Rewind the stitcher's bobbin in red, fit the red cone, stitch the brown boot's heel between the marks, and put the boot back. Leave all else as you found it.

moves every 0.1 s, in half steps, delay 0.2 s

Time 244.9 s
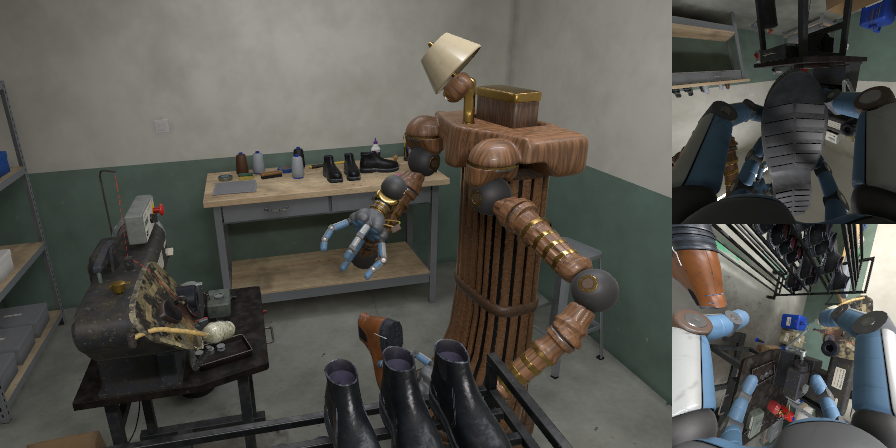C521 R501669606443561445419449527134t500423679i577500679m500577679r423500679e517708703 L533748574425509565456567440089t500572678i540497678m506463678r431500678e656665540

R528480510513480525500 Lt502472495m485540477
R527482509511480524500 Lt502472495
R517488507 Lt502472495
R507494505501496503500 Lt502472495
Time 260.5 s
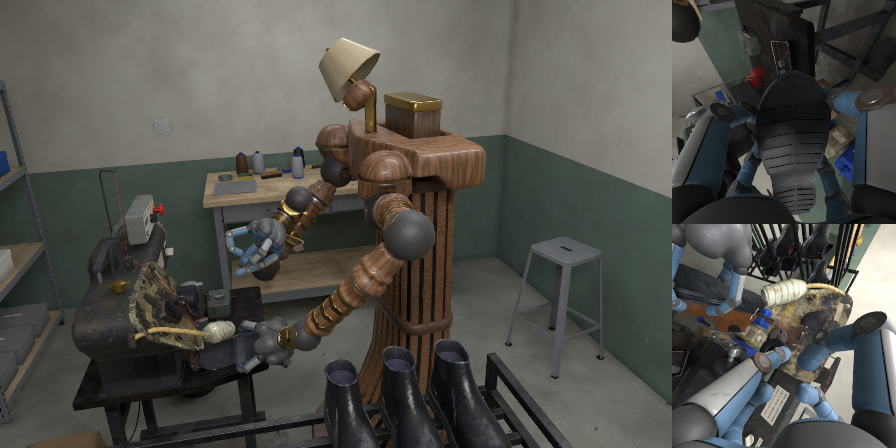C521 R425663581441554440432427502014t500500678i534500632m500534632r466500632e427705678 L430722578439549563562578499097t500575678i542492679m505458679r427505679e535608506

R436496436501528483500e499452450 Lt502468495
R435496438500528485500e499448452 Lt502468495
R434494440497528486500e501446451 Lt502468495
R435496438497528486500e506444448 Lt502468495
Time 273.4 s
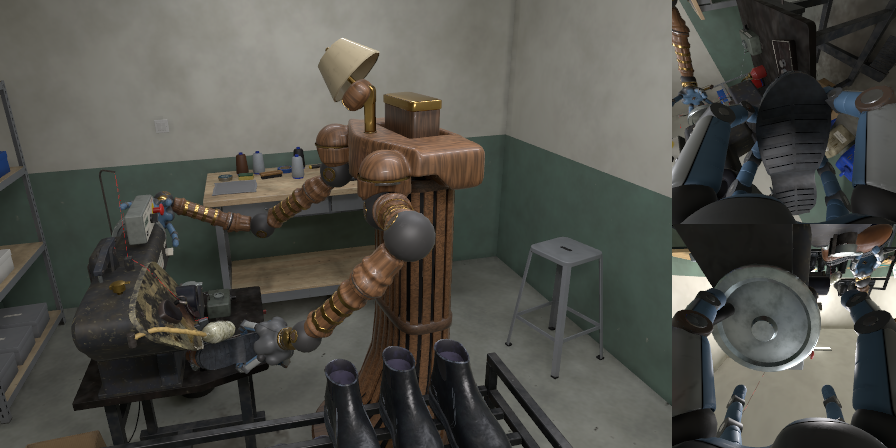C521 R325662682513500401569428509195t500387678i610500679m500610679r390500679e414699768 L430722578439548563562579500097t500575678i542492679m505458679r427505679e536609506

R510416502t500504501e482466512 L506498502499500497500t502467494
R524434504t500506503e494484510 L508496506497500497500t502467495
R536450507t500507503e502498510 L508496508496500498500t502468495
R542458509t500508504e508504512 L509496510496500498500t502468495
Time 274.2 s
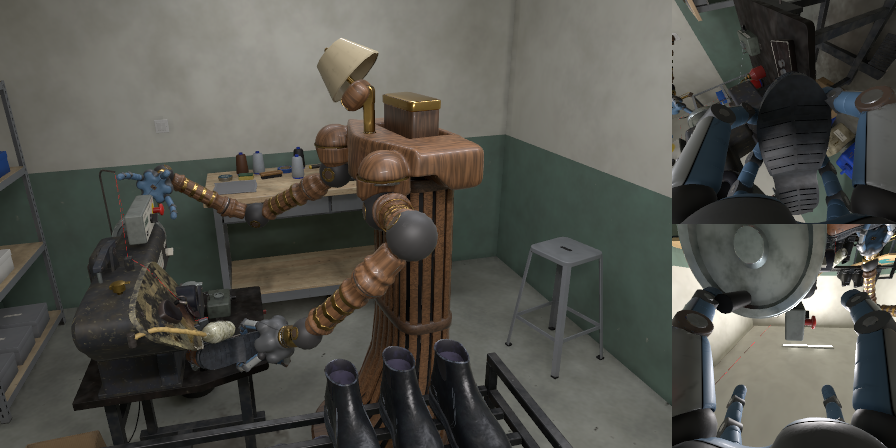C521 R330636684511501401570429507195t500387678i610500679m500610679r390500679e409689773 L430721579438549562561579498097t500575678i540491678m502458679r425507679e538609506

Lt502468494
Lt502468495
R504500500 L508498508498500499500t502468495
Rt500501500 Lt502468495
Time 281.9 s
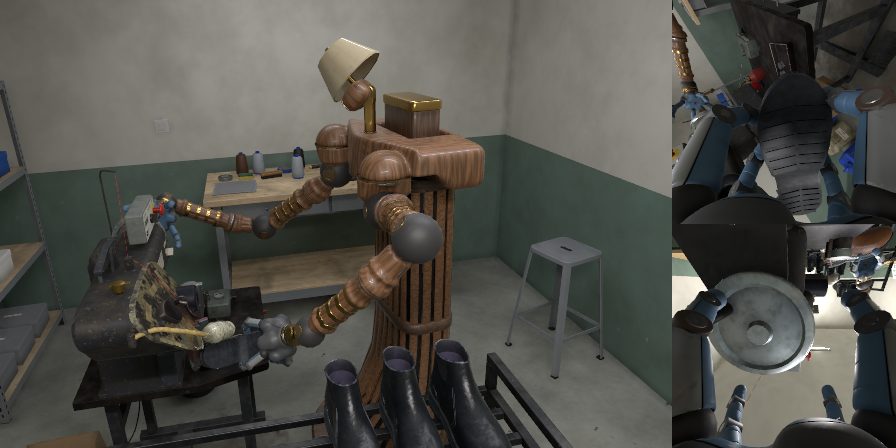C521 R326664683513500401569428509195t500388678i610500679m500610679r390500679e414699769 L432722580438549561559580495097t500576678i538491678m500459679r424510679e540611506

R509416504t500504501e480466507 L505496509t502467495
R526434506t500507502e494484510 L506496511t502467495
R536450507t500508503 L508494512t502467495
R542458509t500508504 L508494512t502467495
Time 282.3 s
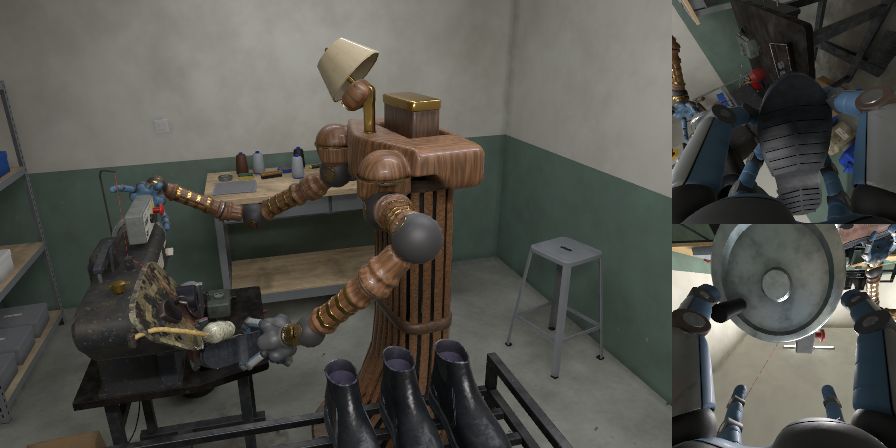C521 R322646682512501401569429508195t500383676i610500679m500610679r390500679e407688770 L432721580438549561559580496097t500576678i538490678m500459679r424510679e540611506

R544468510t500509504 L508496512t502467495
R542476509t500509504 L508496512496504500500t502467495m492546473
R528488505t500508503 L508496512t502467495
R512496503t500507503 Lt502467495
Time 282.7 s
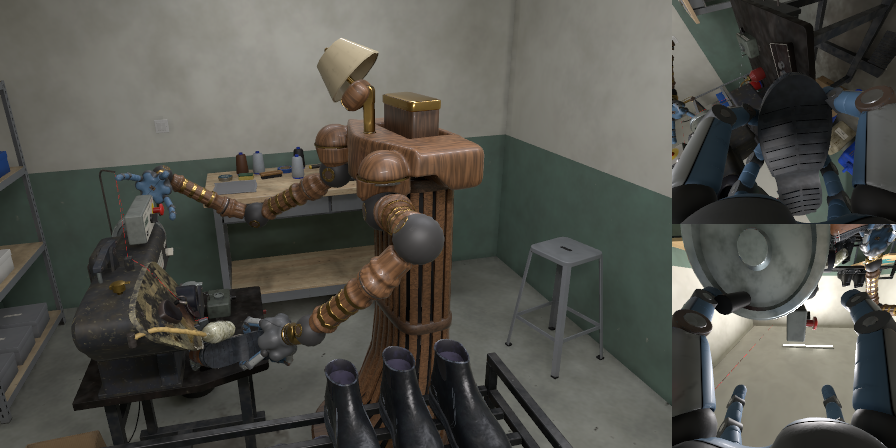C521 R329637683511501401570429507195t500387677i610500679m500610679r390500679e409689773 L432721581438549561560580496097t500575678i538490678m500459679r424510679e541611505

Lt502467495
Rt500503501 Lt502467495
Lt502467495
Rt500501500 Lt502467495
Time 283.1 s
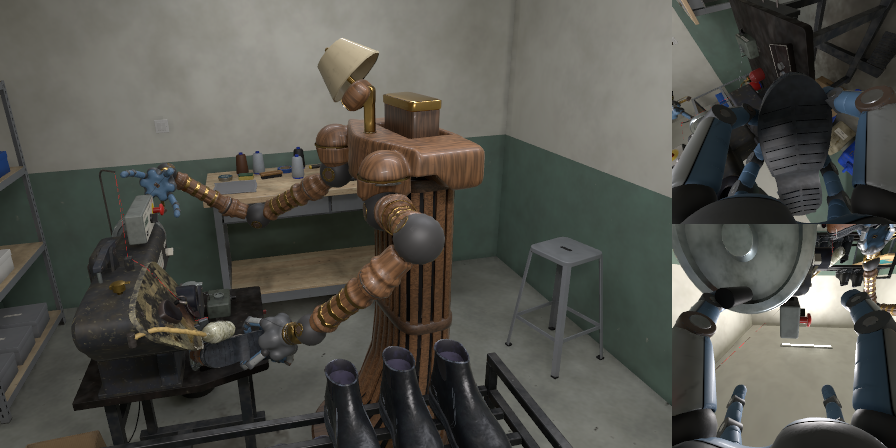C521 R332635684511501401571430508195t500393680i610500679m500610679r390500679e410690774 L432721581438550561560580495097t500576678i538490678m500459679r424510679e541611506

R512500503t500499500 Lt502467495
R547502511e522522514 L503496508497502501500t502467495r539467491
R581508519e545546523 L504496506t502467495
R593532522t500501500e558564516 Lt502467495m492546473
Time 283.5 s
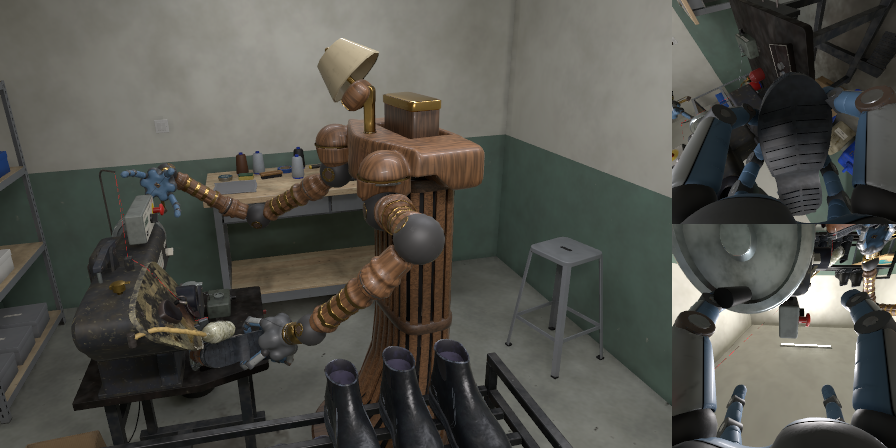C521 R333635684512501401571430508195t500391679i610500679m500610679r390500679e410691774 L432722581438550561560580495097t500576678i538490678m500459679r424510679e541611506

R578556520e564570503 Lt502467495
R551580513t500499499e558566492 Lt502467495
R526594506e547556485 Lt502467495
R496596500t500497499e528538479 Lt502467495
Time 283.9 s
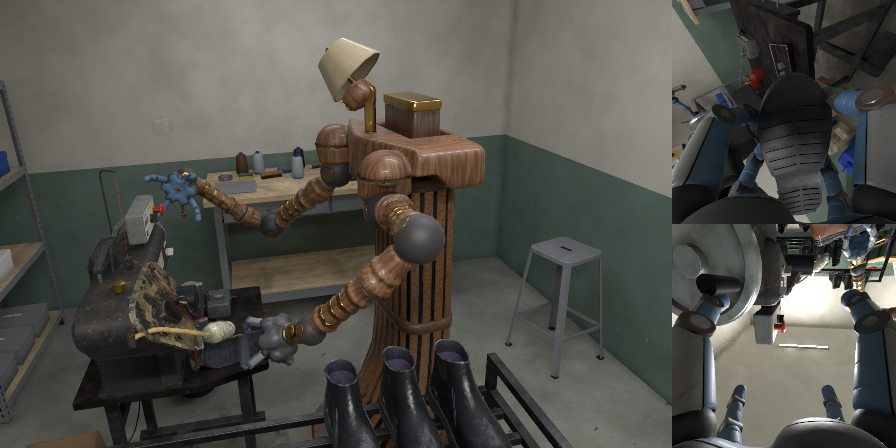C521 R351643688511500401571430507195t500393680i610500679m500610679r390500679e423703778 L432721581438550561560580496097t500576678i538490678m500459679r424510679e541611506

R467588495t500496499e505516478 Lt502467495
R442572489e478490480 Lt502467495
R422550485t500493498e455468483 Lt502467495
R412518483t500492497e435448484 Lt502467495m493546473
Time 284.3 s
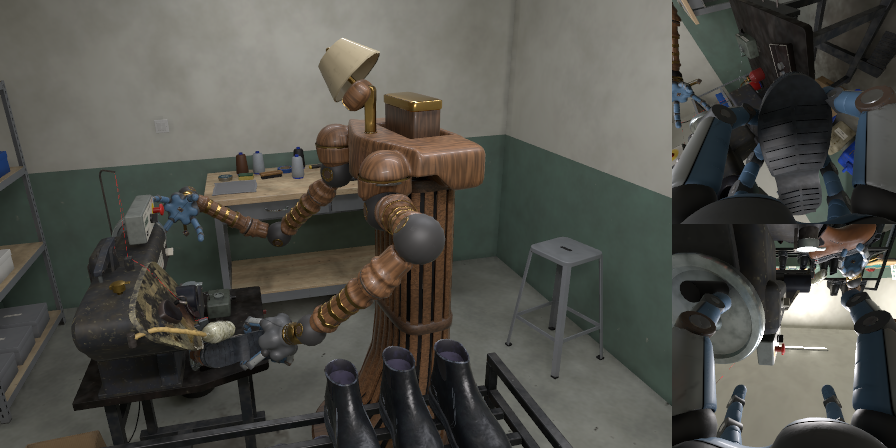C521 R348663687512500401571430509195t500395680i610500679m500610679r390500679e430713774 L432721581438550561560580496097t500576678i538490678m501459679r424510679e541611506

R409488484t500491497e427436482 Lt502467495
R419456486t500493497e428426485 Lt502467495
R437430489t500495498e436426488 Lt502467495
R463410495e450436494 Lt502467495
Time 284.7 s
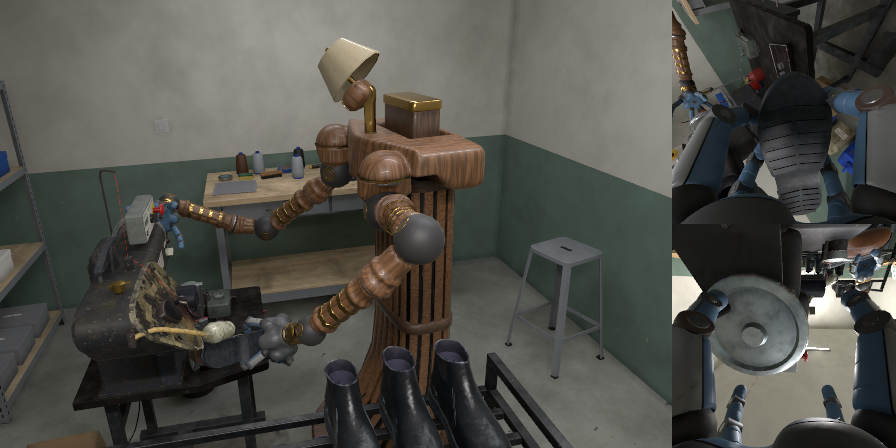C521 R329665683513500401569429509195t500389679i610500679m500610679r390500679e418703770 L432722581438550561560580496097t500576678i538491678m501459679r424510679e541611506

R487404501t500501500e465448501 Lt502467495
R509416504t500504501e482466507 L505496509t502467495
R526436506t500506502 L507498509495504502500t502467495
R536452508t500507503 L508500512494506504500t502467495
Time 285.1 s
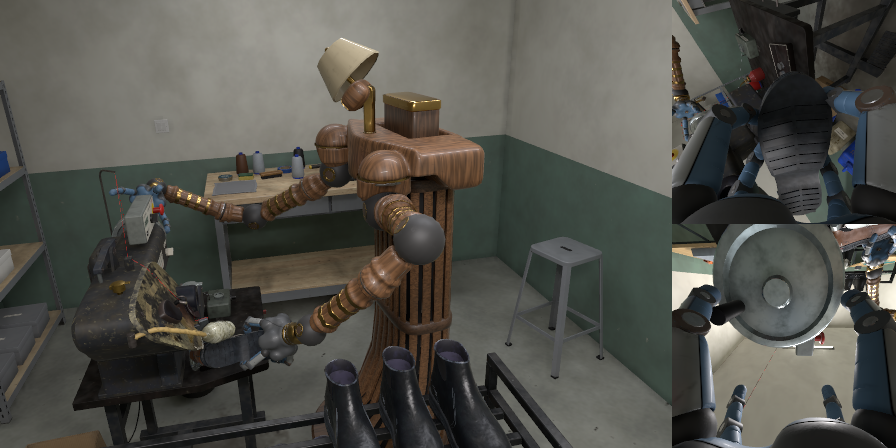C521 R321647682512501401569428508195t500383676i610500679m500610679r390500679e407689769 L432722581438550561560580496097t500576678i538491678m501459679r424510679e541611506

R542458509t500507503 L510500513t502467495
R544466510t500508504 L510498513497506503500t502467495
R542476509t500509504 L510496513497506503500t502467495
R528488505t500508504 Lt502467495
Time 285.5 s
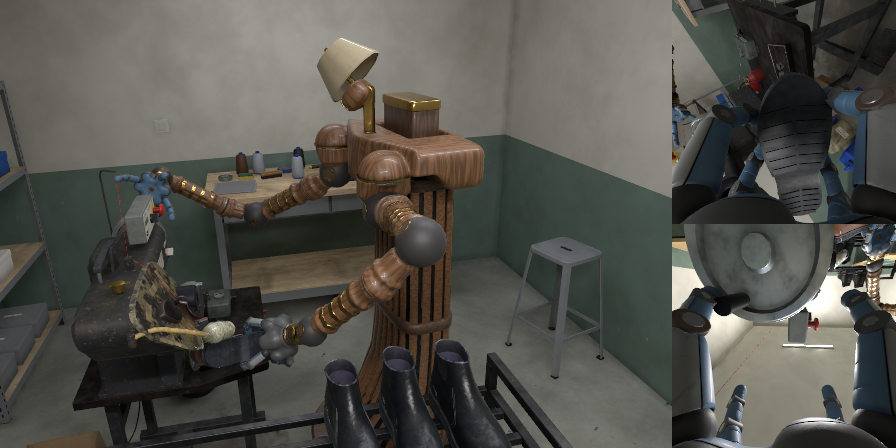C521 R328638683511501401570429507195t500386677i610500679m500610679r390500679e408689773 L433722581438550560558581494097t500576678i538490678m500459679r424510679e542613505

Rt500507503 Lt502467495m494546473
L506496511497506501500t502467495
Lt502467495r538467491
Lt502467495
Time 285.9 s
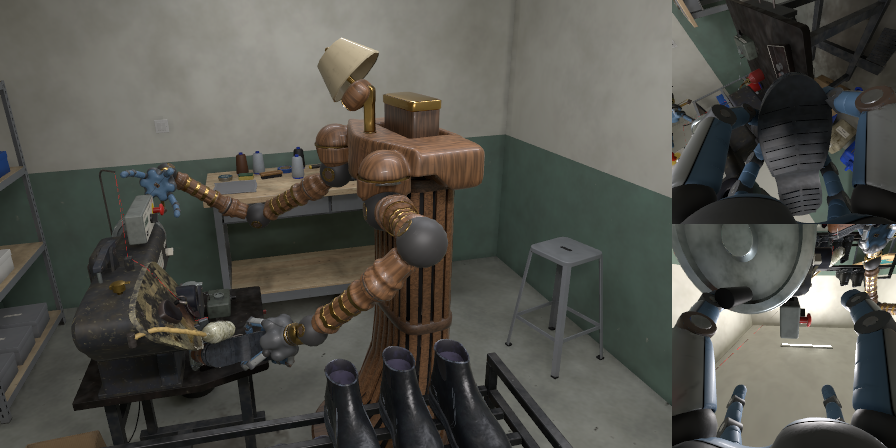C521 R332635684511501401571430507195t500392680i610500679m500610679r390500679e410690774 L433722581438550560558581493097t500576678i538490678m500459679r424510679e543613505

Rt500501500 Lt502467495
R513500505e502500505 Lt502467495
R547500511t500500499e522522516 L505496509497504501500t502467495
R581508519t500500499e544548519 L505496509t502467495
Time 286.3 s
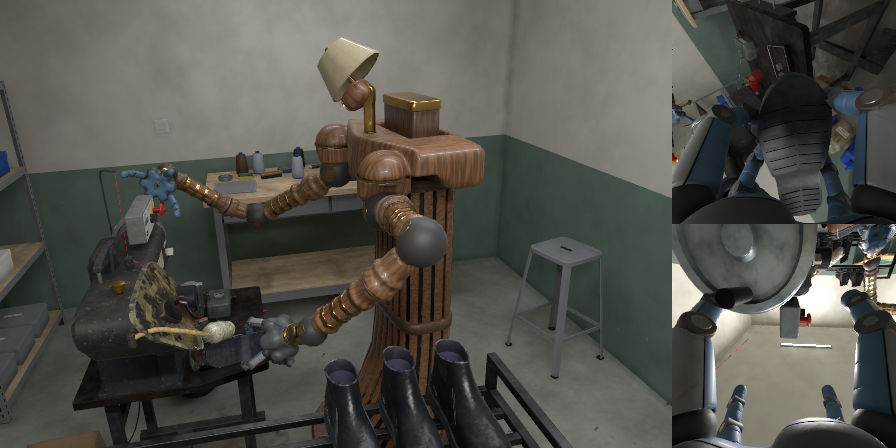C521 R332635684512501401571430508195t500393680i610500679m500610679r390500679e410690774 L433723581438550560558581493097t500576678i538490678m500459679r424510679e542613505

R590532523e559564514 L505496509t502467495m494546473
R578556520t500500501e563568505 Lt502467495
R553580513t500499501e557566494 Lt502467495
R526592506e546556484 Lt502467495
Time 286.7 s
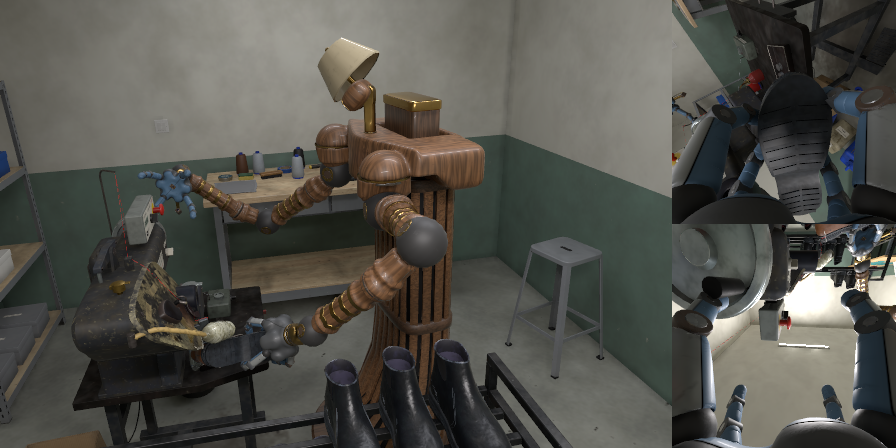C521 R348639687511501401571430508195t500392679i610500679m500610679r390500679e419699778 L433723581438550560558581493097t500576678i538490678m501459679r424510679e542613505

R496594500t500498499e528536479 Lt502467495
R467588495e505516478 Lt502467495
R441572490t500495498e478492480 Lt502467495
R423550487e455470483 Lt502467495
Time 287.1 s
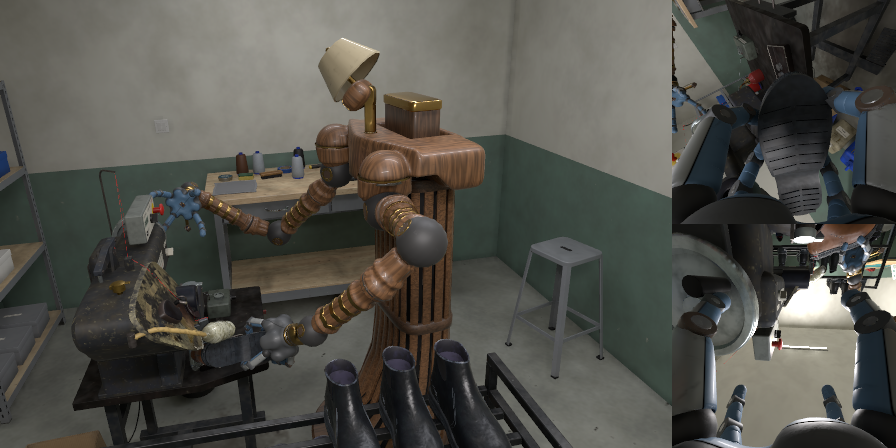C521 R351658687512500401571430508195t500395681i610500679m500610679r390500679e430712775 L433723581438550560558581493097t500576678i538490678m501459679r424510679e542613505

R411518484t500491497e437448484 Lt502467495
R409488484t500491496e427434482 Lt502467495
R419454486t500492497e426426484 Lt502467495
R436430488t500494497e436426488 Lt502467495
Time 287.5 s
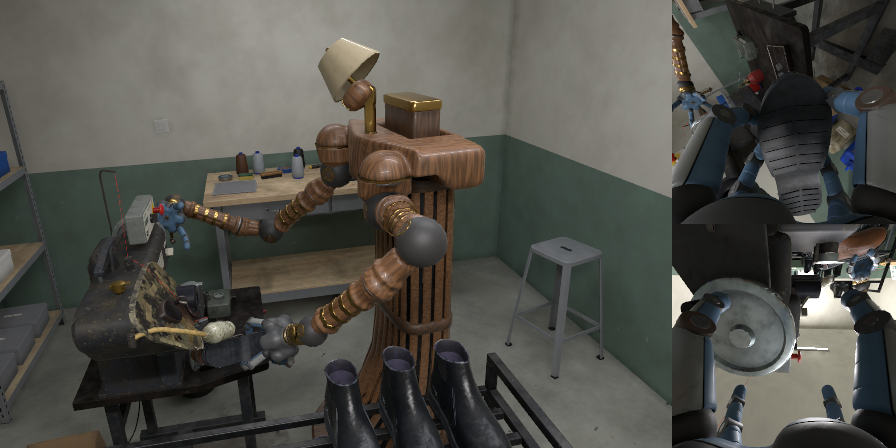C521 R333667684513500401570429509195t500392680i610500679m500610679r390500679e422707771 L433723581438550560558581493097t500576678i538490678m501459679r424510679e542613505

R461412495t500497499e450434494 Lt502467495
R487404501e465448501 L505496509t502467495m495546473
R511416505t500504502e482468507 L508500508496506505500t502467495
R526436506t500507503 L508504508492510508500t502467495
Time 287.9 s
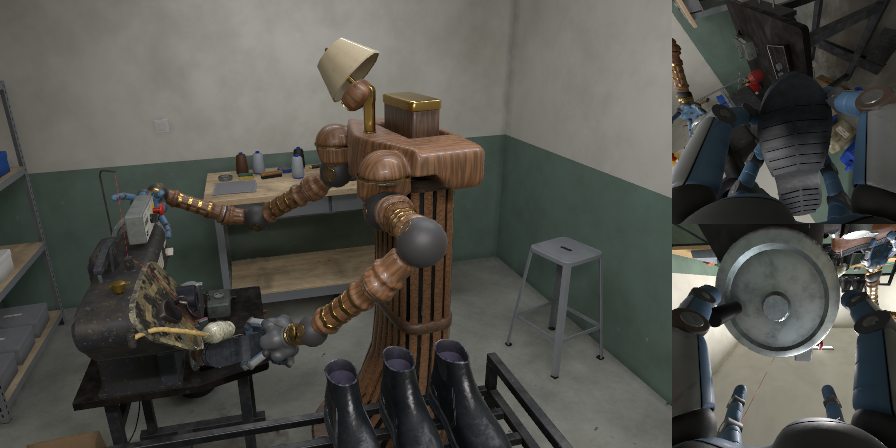C521 R321652682512500401569428508195t500383675i610500679m500610679r390500679e409692769 L433723581438550560558581493097t500576678i538491678m501459679r424510679e543613505

R536450508t500508504 L510506508490512509500t502467495
R542458509t500509504 L510506508492512510500t502467495
R546466510t500510504 L509504510492510510500t502467494
R542476509t500510504 L506500511492510508500t502467495
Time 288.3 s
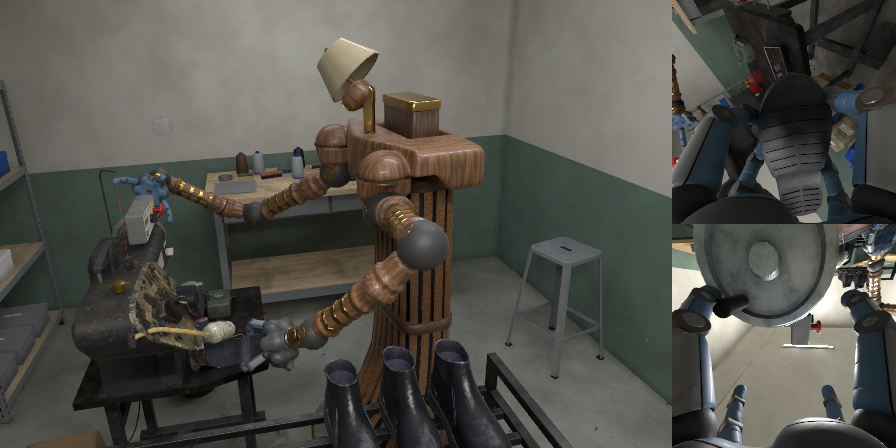C521 R326639683511501401570429507195t500384676i610500679m500610679r390500679e407688772 L434725581438550561555583488097t500576678i538490678m500459679r424510679e543614505

R526488505 Lt502467494
Rt500506502 Lt502467494
Lt502467494
Lt502467494
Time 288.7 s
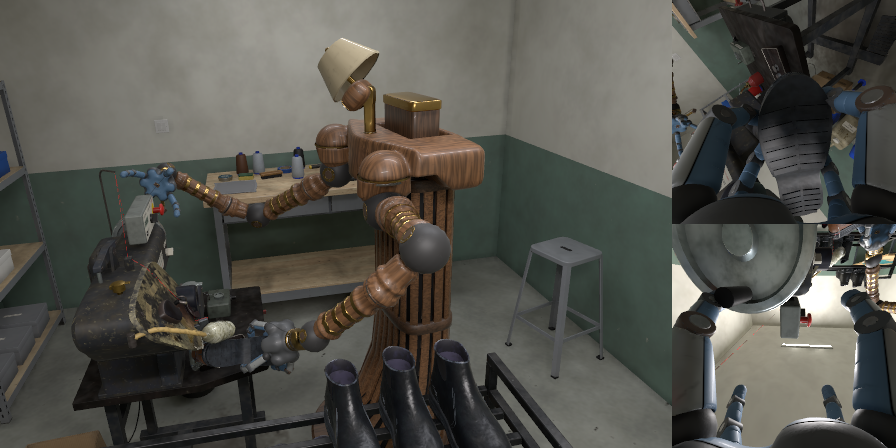C521 R332635684511501401571430507195t500392680i610500679m500610679r390500679e410690774 L434726580437549561552584486097t500576678i538490678m500459679r424510679e544616505

Rt500500501 Lt502467494
Rt500499500 Lt502467494
R513500505e503502503 Lt502467494m497546473r538466491
R549502512t500500499e524522516 L504496510497506503500t502467494
R583508520e545548521 Lt502467494
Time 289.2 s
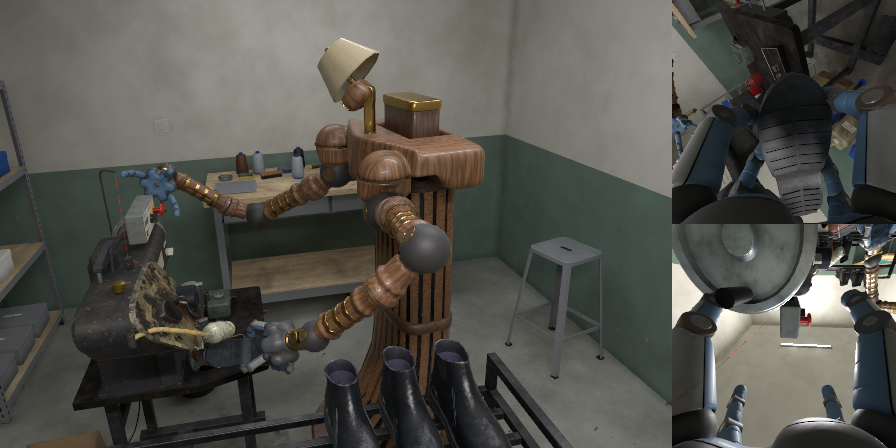C521 R332635684512501401571430508195t500393680i610500679m500610679r390500679e410690774 L434726580437549560552584486097t500576678i538490678m500459679r424510679e544616505

R592532523t500500501e559566514 Lt502467494
R578556520t500499500e563570505 L504496510497506503500t502467495
R553580513e557564494 L504496510t502467495m497547472
R526594506e548556483 Lt502467495m497546473
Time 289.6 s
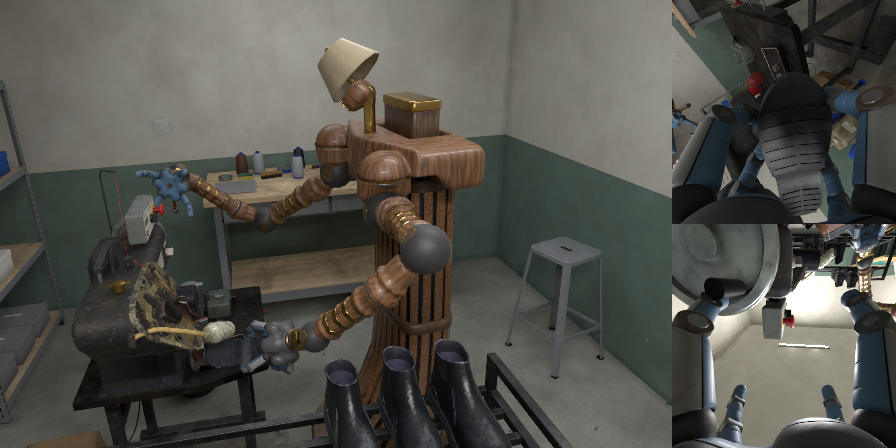C521 R345638686511501401571430508195t500392679i610500679m500610679r390500679e419699778 L434726580437549560552584486097t500576678i538490678m500459679r424510679e544617505

R495596502t500498499e528538479 Lt502467494r537466491
R469588496e505516478 Lt502467494
R441570490t500496498e478490480 Lt502467495
R423548487e455468483 Lt502467495
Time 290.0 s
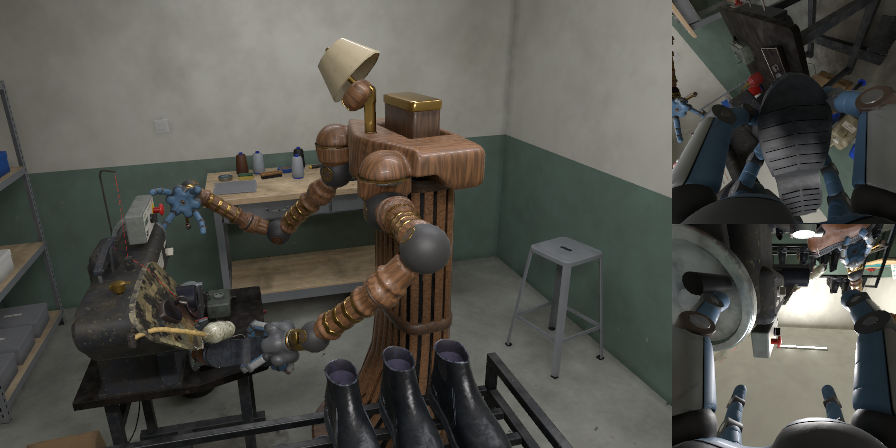C521 R351656687511500401571430508195t500393680i610500679m500610679r390500679e430712775 L434726580437549560552584486097t500576678i538490678m500459679r424510679e544617505

R411518484t500493497e435450484 Lt502467495
R409490484t500491497e427436482 Lt502467495
R419456486e428426485 Lt502467495
R437430489e436426488 Lt502467495
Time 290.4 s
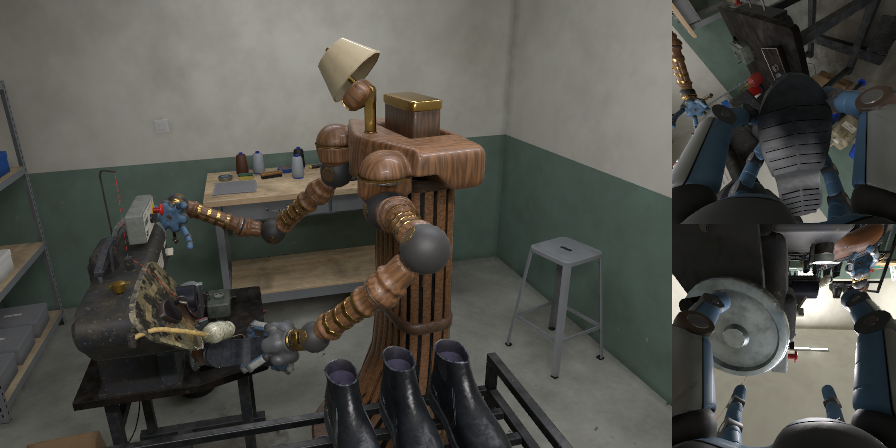C521 R336667685513500401570429509195t500394680i610500679m500610679r390500679e422707772 L434726580437549560552584486097t500576678i538490678m500459679r424510679e544617505

R463410495e448434494 Lt502467495
R487404501t500501501e465448501 L505498509496508505500t502467495
R509416504t500504502e481466505 L504510500490514513500t502467495
R526436506t500506503e494484510 L504522491483520521500t502467495
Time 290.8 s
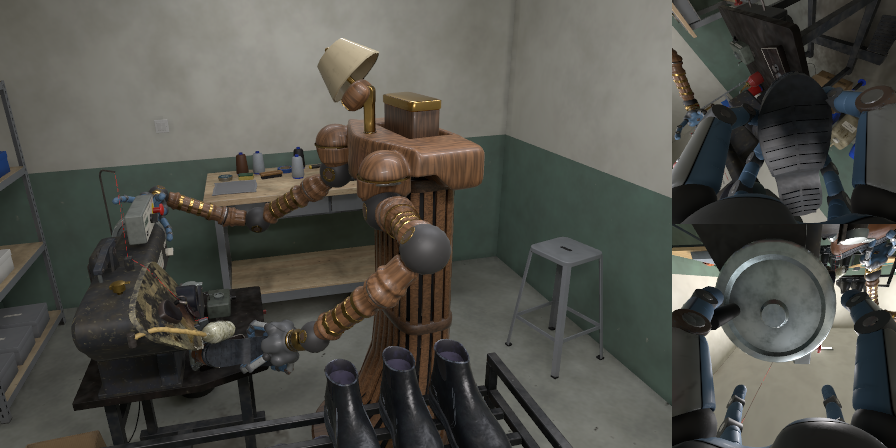C521 R321655682513500401569428509195t500385676i610500679m500610679r390500679e409692770 L434726580437549560552584486097t500576678i538490678m501459679r424510679e544617505

R536450507t500508503 L502528486478522526500t502467495m497547472
R540456508t500508503 L499526487480522526500t502467494
R544466510t500509503 L500518489483520521500t502467494
R542478509t500508503 L502510494485516515500t502467494
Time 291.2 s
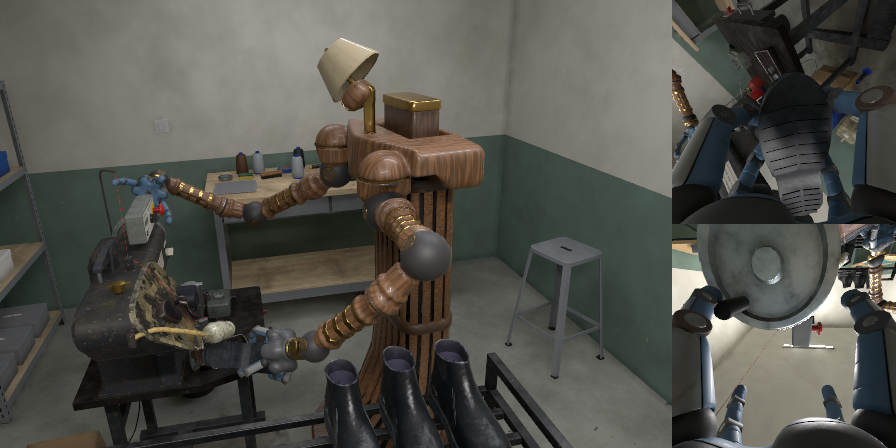C521 R325640683511501401570429507195t500385677i610500679m500610679r390500679e408688773 L433731576437547562541588475097t500576678i538490678m500460678r424511679e545622504

R527490507t500508503 L503502503t501467494m498547471
Rt500506503 L503498508t501467494
Lt501467495r537465492
R504500502 Lt501466495m499546473
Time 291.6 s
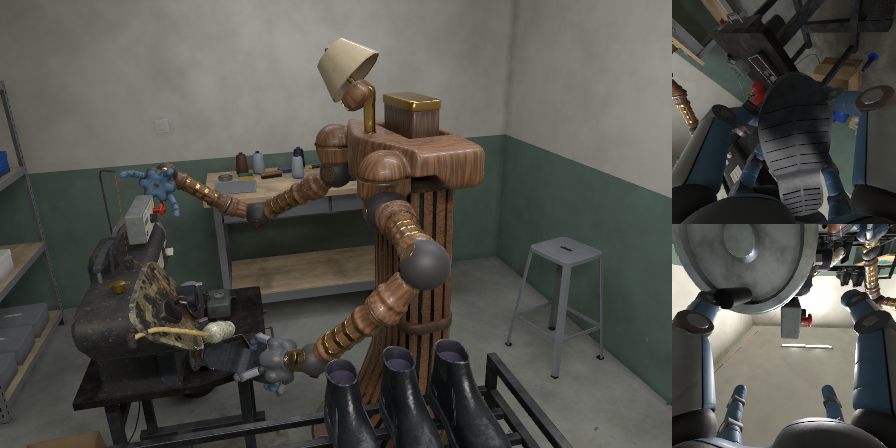C521 R332635684511501401571430507195t500392679i610500679m500610679r390500679e410690775 L433734573437545564531589467097t500576678i538491678m500460678r424511679e544625504

Rt500502501 Lt501466495
Rt500501500 Lt501466494m499546472
R514500504t500501500 Lt501466495m499547472
R547502511t500501500e522522514 Lt501466495
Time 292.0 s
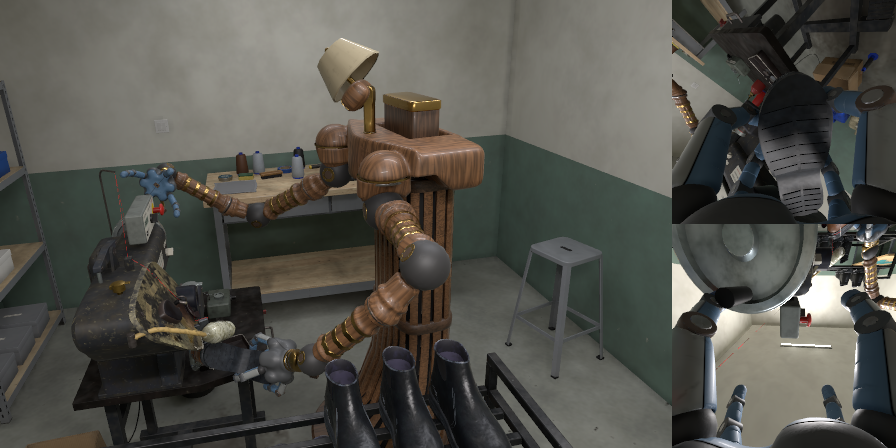C521 R332635684512501401571430508195t500393680i610500679m500610679r390500679e410690775 L433734573437545563531589467097t500576678i538491678m500460678r424511679e544626504

R581510519t500501500e545546521 L503496508t501466495
R593532522e558564516 L505494509494504504500t501466494
R580556521e563570505 Lt501466495
R553580513t500499500e558566492 L503496508t501466495
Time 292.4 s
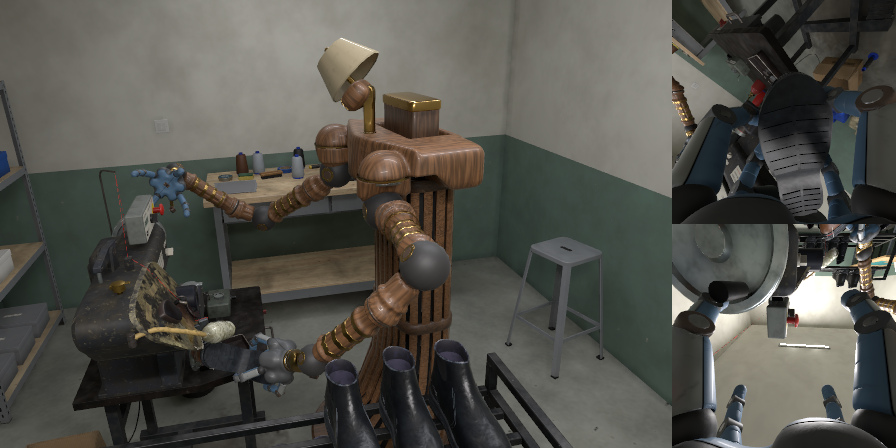C521 R343636686511501401571430508195t500392679i610500679m500610679r390500679e415695778 L433734573437545563530589467097t500576678i538491678m500460678r424511679e544626504

R526594506e548556483 Lt501466495
R496596500t500497499e528538479 Lt501466495
R469590496t500497499e505518478 Lt501466494
R441572490t500495498e478492480 Lt501466495
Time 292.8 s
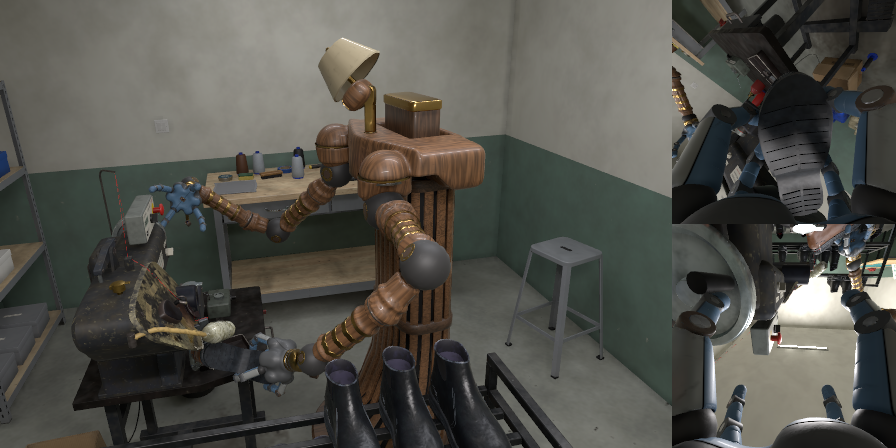C521 R352654688511500401571430508195t500394680i610500679m500610679r390500679e429709777 L433734573437545563531589467097t500576678i538491678m500460678r424511679e544626504

R421550486t500493497e453468483 Lt501466495
R411518484t500492497e435448484 Lt501466495
R409488484e427436482 Lt501466494r536466492
R419454486t500494498e428426485 Lt501466494
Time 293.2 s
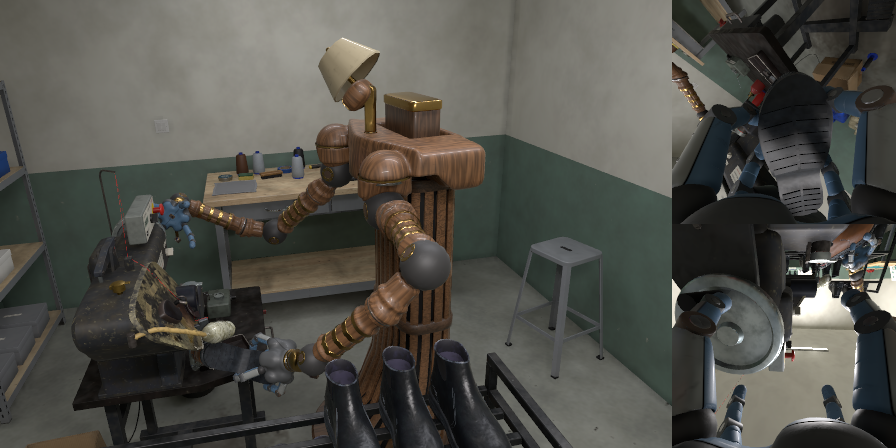C521 R338667685513500401570429509195t500393680i610500679m500610679r390500679e426709773 L433734573437545563531589467097t500576678i538491678m500460678r424511679e544626504

R437430489 Lt501466495m499547472
R463410495 Lt501466495
R487404499t500501500 L504498506493506506500t501466494
R509416504t500504502e482466507 L500508496488512512500t501466494
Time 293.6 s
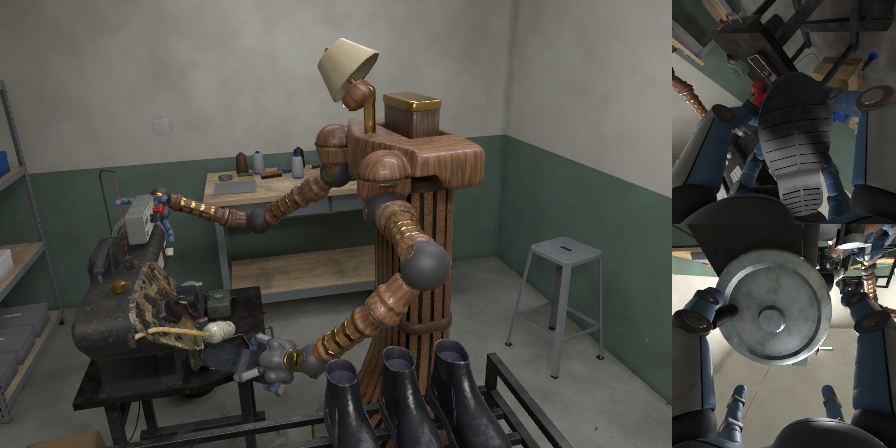C521 R322657682513500401569428509195t500386677i610500679m500610679r390500679e411695770 L433734573437545563531589467097t500576678i538491678m501460678r424511679e544626504

R526436506t500505502e495482513 L495518485483516521500t501466494
R536450508t500506503e503496514 L493522480481518525500t501466494
R542458509t500507503e507502514 L491522479481518525500t501466494
R544468510t500508504 L492516484483516521500t501466494
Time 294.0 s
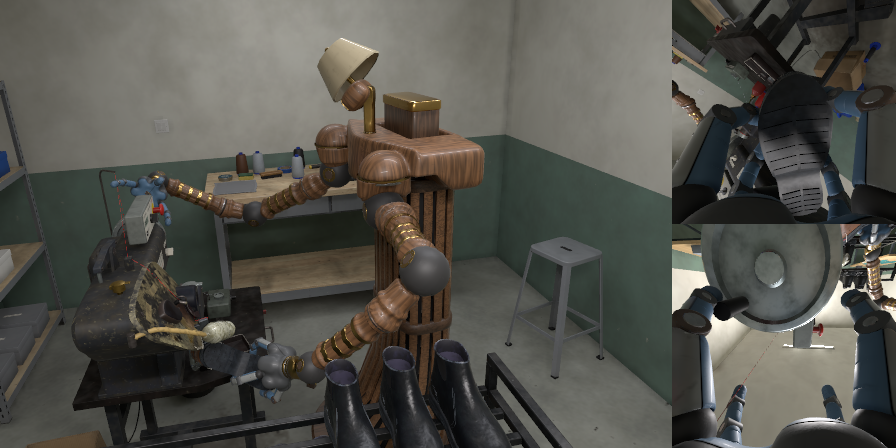C521 R324641682512501401570429508195t500385677i610500679m500610679r390500679e407687772 L431738570437543564521589460097t500576678i538491678m501460678r424511679e544629504

R542476509t500508503 L496508490485512515500t501466494
R526488506t500508503 L501502498489506511500t501466494
R512496503 Lt501466494
Lt501466494
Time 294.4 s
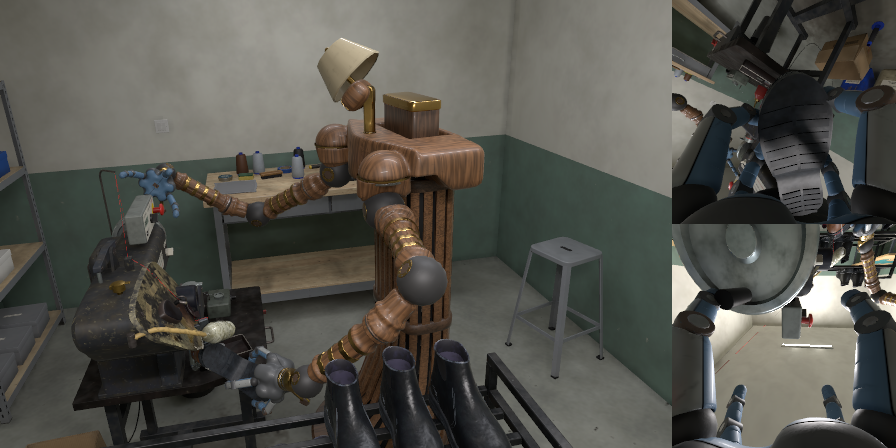C521 R332635684511501401571430507195t500390679i610500679m500610679r390500679e410689776 L429741566438542566508588452097t500576678i538491678m501460678r424511679e543635504

Lt501466494
Lt501466494
R504500500t500502501 Lt501466494
R513500501 L504496506t501466494m500547472
R548502509 L504496506496504505500t501466494
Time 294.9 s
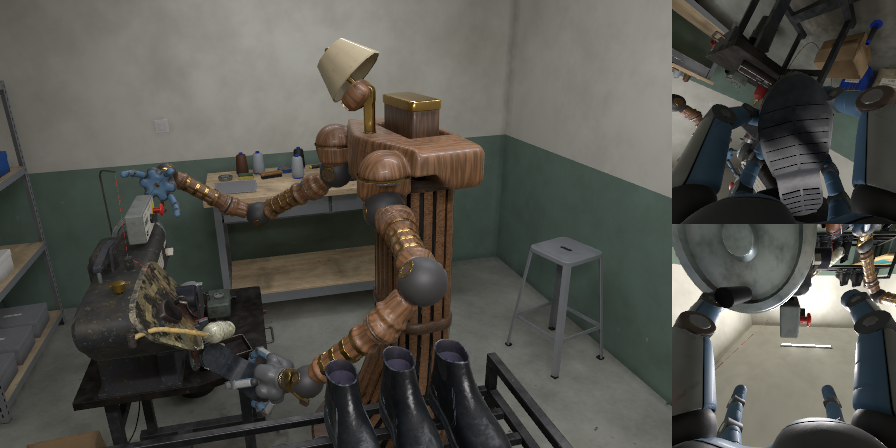C521 R332635684512501401571430508195t500392680i610500679m500610679r390500679e410689776 L429742566437542566508587452097t500576678i538491678m501460678r424511679e543635504

R582508517t500502500e544548519 L505496504t501466494
R592532519e558562518 L505496504t501466494
R581556519t500501500e563568505 Lt501466494
R555580514t500499500e558566492 Lt501466494
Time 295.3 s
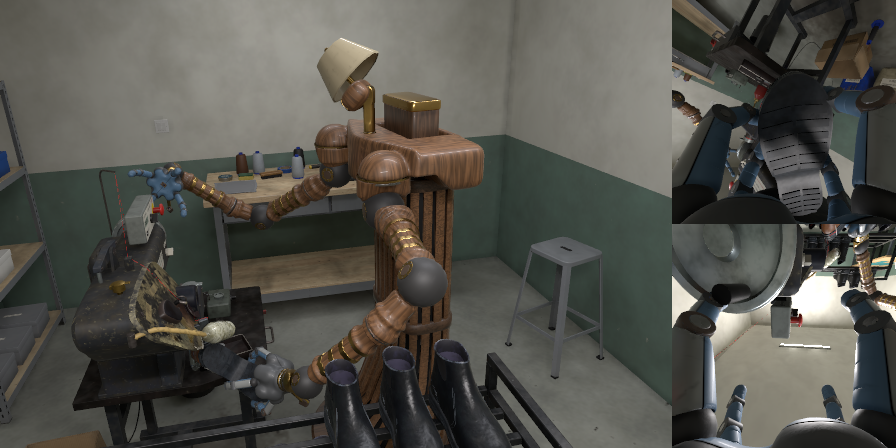C521 R340636686511501401571430507195t500392680i610500679m500610679r390500679e415695778 L429742566437541566507588452097t500576678i538491678m501460678r424511679e543636504

R525592508t500498500e546556483 Lt501466494
R494596500t500497499e526538479 Lt501466494
R467588495t500496499e505516478 Lt501466494m499546472
R441570490e478492480 Lt501466494
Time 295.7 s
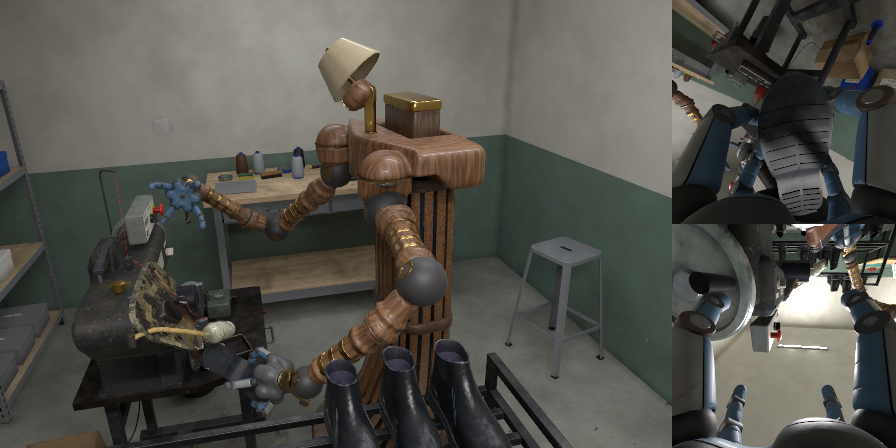C521 R352651688511500401571430508195t500394680i610500679m500610679r390500679e429709777 L429742566438541566507588452096t500576678i538491678m501460678r424511679e543636504

R424550485t500493497e453470483 Lt501466494
R412520483t500492497e435450484 Lt501466494
R409488484t500491496e427434482 Lt501466494
R419454486t500493497e429426483 Lt501466494
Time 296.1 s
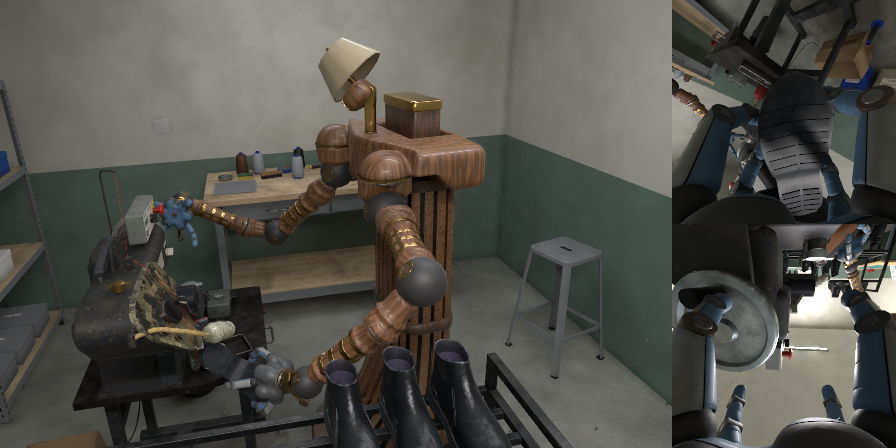C521 R341666686513500401571430509195t500395681i610500679m500610679r390500679e426709773 L429742566437541566507587452096t500576678i538491678m501460678r424511679e542636504

R437430489e436426486 Lt501466494
R464410493e450434494 Lt501466494
R487404499t500502501e465448501 L503498503493504506500t501466494
R509416504t500504502e481468505 L496506494489508515500t501466494
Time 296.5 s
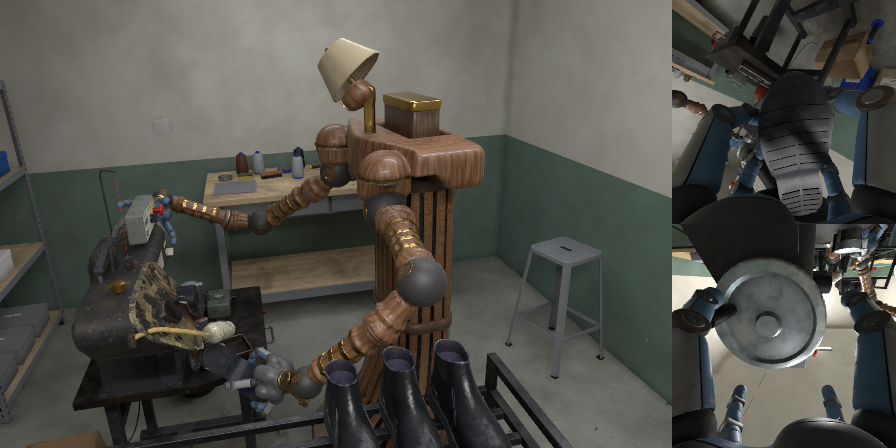C521 R323660682513500401569428509195t500386677i610500679m500610679r390500679e411695770 L429742566437541566507588452096t500576678i538491678m501460678r424511679e543636504

R526436506t500506503e494484510 L487516484484514524500t501466494
R536450507t500507503 L483520480480516526500t501466494
R542458509t500508504 L481518479480514526500t501466494
R544468510t500509504 L485512485484512524500t501466494
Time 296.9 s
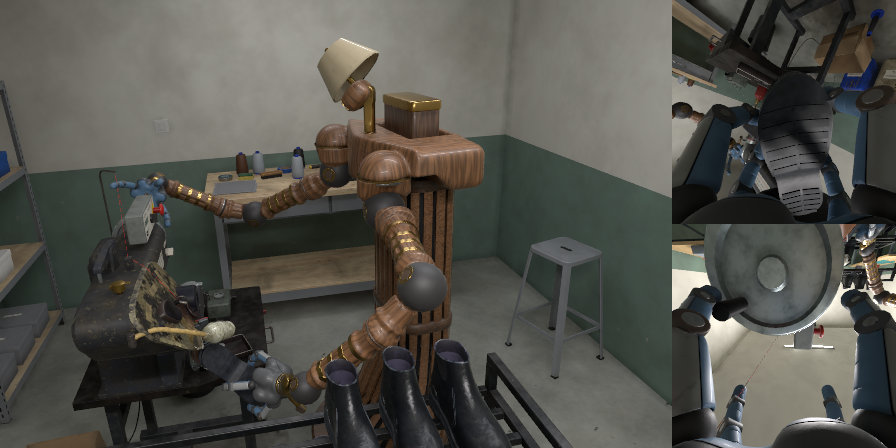C521 R323643682512501401570429508195t500384676i610500679m500610679r390500679e407687772 L427744563437540567499586448096t500576678i538491678m501460678r424511679e543640504

R540476508t500509504 L490506492486510518500t501466494
R526488505t500508503 L496502498t501466494
L501498503492504508500t501466494
R504500502 Lt501466494
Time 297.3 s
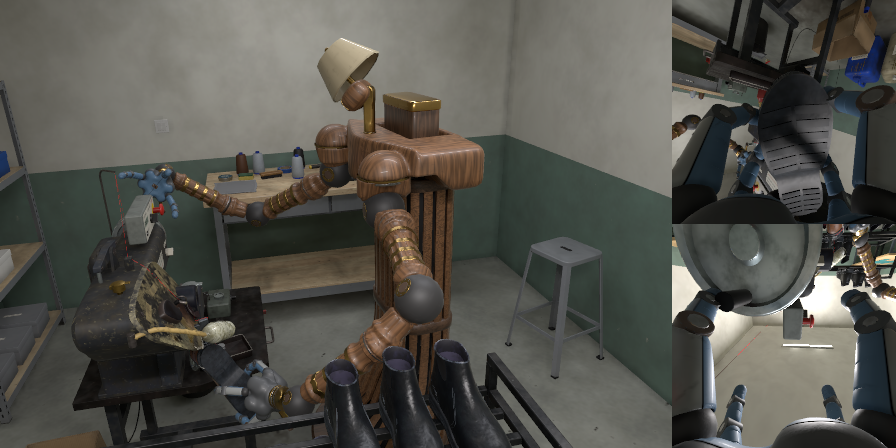C521 R331636684511501401570429507195t500390679i610500679m500610679r390500679e410689775 L423747559437537568484580442096t500576678i538491678m501460678r424511679e541647504

Lt501466494
Rt500502501 Lt501466494
Rt500501500 Lt501466494
R512500503 Lt501466494
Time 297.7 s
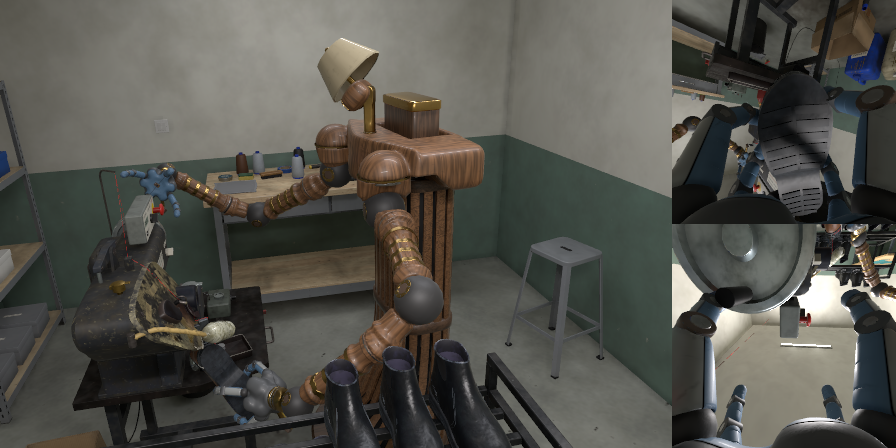C521 R332635684512501401571430508195t500393680i610500679m500610679r390500679e410690776 L422747559437537568483579441096t500576678i538491678m501460678r424511679e541647504

R548502509t500501500e522522514 L504496506496504505500t501466494
R582508517t500501500e545546521 L505498504t501466494
R591532521e558564516 L505496504t501466494
R578556520t500500501e561570504 Lt501466494
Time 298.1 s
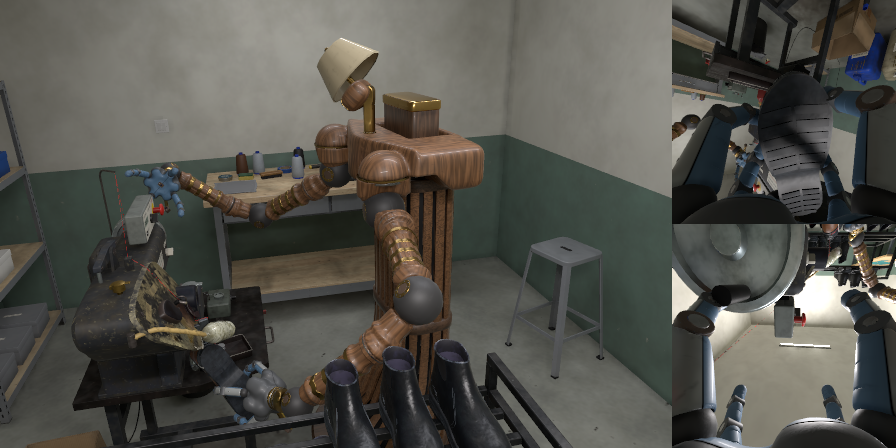C521 R338635685512501401571430508195t500392679i610500679m500610679r390500679e412691777 L422748559437536568483580442096t500576678i539491678m501460678r424511679e541647504

R553580513t500499500e557566494 Lt501466494
R526592506e547554485 Lt501466494
R496596500t500498499e526536479 Lt501466494
R467588495t500497499e505516478 Lt501466494
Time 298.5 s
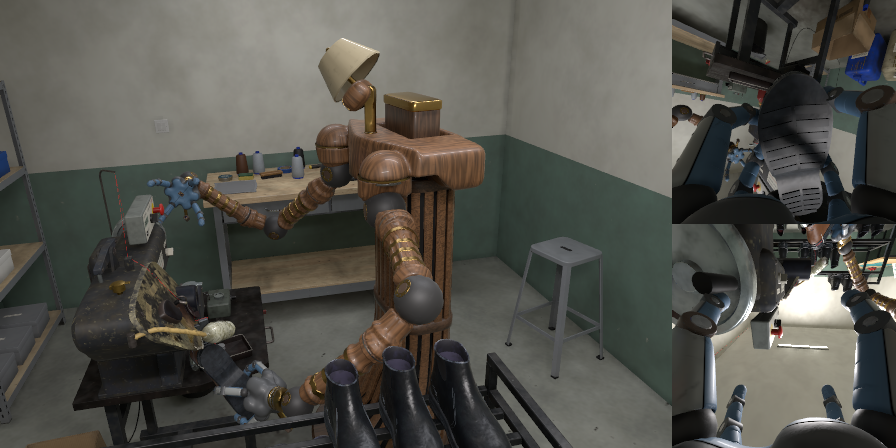C521 R352648688511500401571430508195t500393680i610500679m500610679r390500679e426706779 L422747559437537568483579442096t500576678i538491678m501460678r424511679e541647504

R442572489t500495498e476492479 Lt501466494
R422548485t500493497e454470481 Lt501466494
R412518483t500492497e436448482 Lt501466494
R409488484t500491497e427434482 Lt501466494
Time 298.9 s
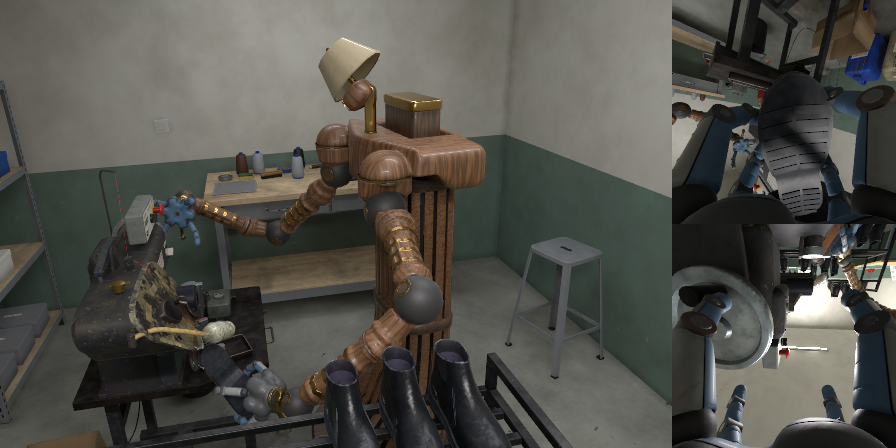C521 R343665686512500401571430509194t500396681i610500679m500610679r390500679e429711774 L422747559437537568483579442096t500576678i538491678m501460678r424511679e540647504

R419456486e426426484 Lt501466494
R436430488t500495498e436428488 Lt501466494
R464410493e450436494 Lt501466495m499546473
R488404497t500501500e465448501 Lt501466495
